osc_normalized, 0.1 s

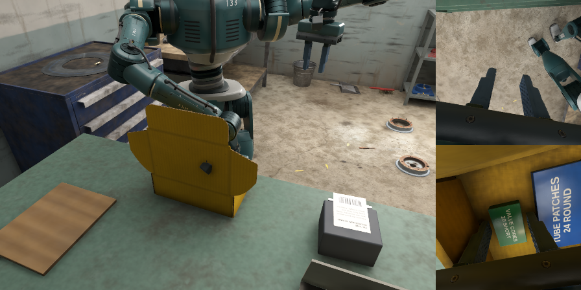R 489 -5 18, 0 -1 -100, -50 -86 0, 51. L 326 269 312, 0 0 -100, -70 -71 0, 35. Base. Camera 1126 -103 592, -83 10 -55, 12 99 0

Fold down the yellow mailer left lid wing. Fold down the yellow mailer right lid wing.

[-0.006, -0.001, 0.138, 0.000, 0.000, 0.000, 0.07, 0.000, 0.000, 0.000, 0.000, 0.000, 0.000, 0.35, 0.000, 0.000, 0.000]
